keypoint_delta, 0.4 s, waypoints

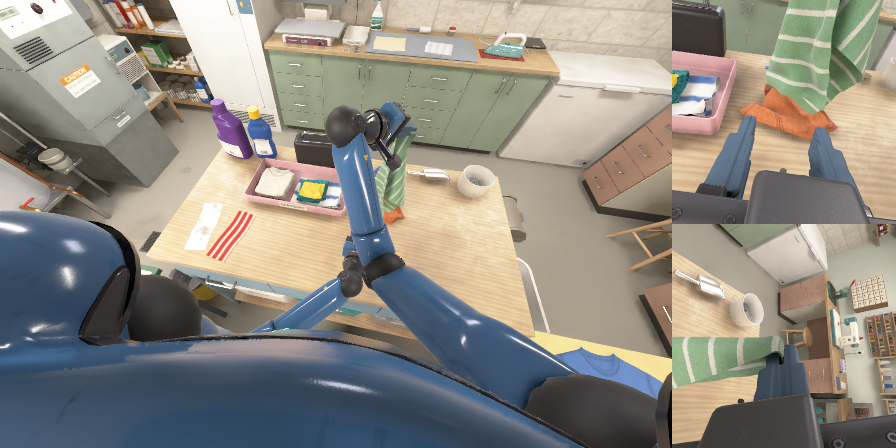R 184 351 502, 75 39 54, 43 -90 5, 2. L 100 664 391, 29 27 92, 95 1 -30, 49. Base. Camera 851, 0 85 53, 100 0 0

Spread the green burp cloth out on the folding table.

R483499526524496464520504461 L521500500482501510479501498 B500500500
